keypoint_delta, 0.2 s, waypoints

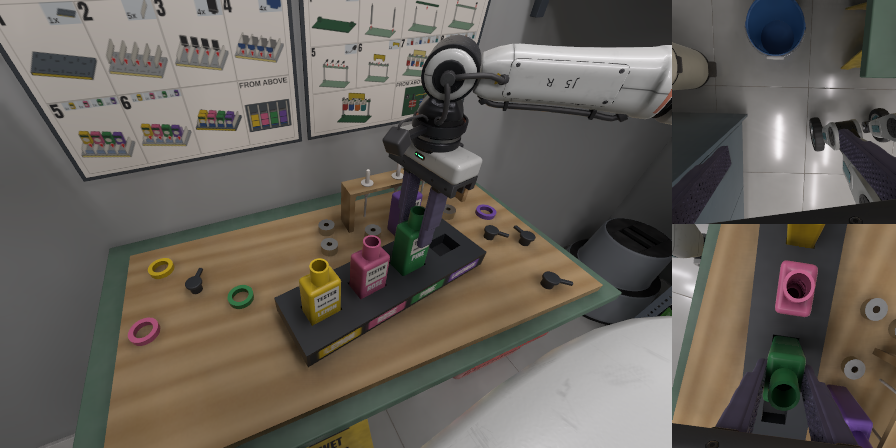R 135 365 391, 0 100 0, -52 0 85, 39. L -400 409 -122, 0 100 0, 85 0 53, 128. Base. Head -32 42. Camera 507, 0 67 75, 100 0 0

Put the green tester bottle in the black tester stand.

R500514500492500513508500487 L500500500 B500500500
